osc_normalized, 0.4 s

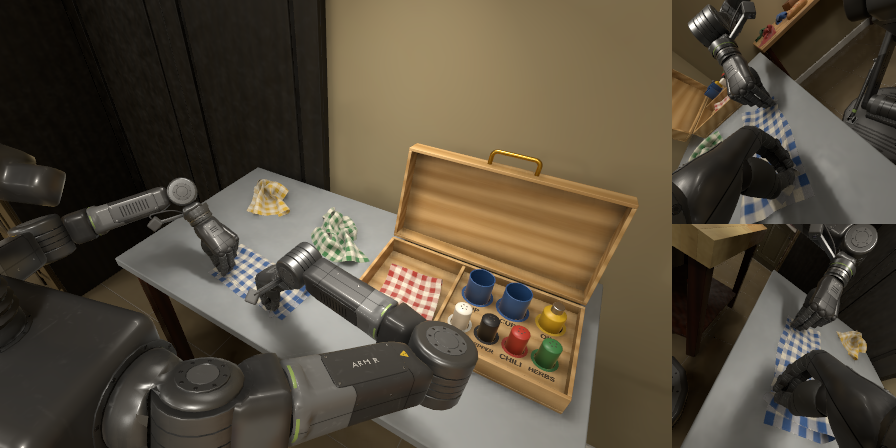R 403 -103 18, 0 0 -100, 50 87 0, 0, tips 17 45 125, 24 56 125, 7 48 126, -10 43 56, -22 42 51. L 477 77 18, 0 0 -100, 30 95 0, 0, tips 17 -41 124, 23 -56 124, 6 -50 127, -10 -43 56, -22 -42 51. Base. Camera -118 -426 724, 75 24 -62, 29 -96 -1

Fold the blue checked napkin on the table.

[0.003, -0.001, -0.009, 0.001, 0.001, 0.029, 1.00, 0.000, 0.000, 0.000, 0.000, 0.000, 0.000, 0.000, 0.000, 0.000, 0.000, 0.000, 0.000, 0.000, 0.000, 0.000, -0.015, 0.009, -0.012, 0.002, 0.000, 0.021, 1.00, 0.000, 0.000, 0.000, 0.000, 0.000, 0.000, 0.000, 0.000, 0.000, 0.000, 0.000, 0.000, 0.000, 0.000, 0.000, 0.000, 0.000, 0.000]
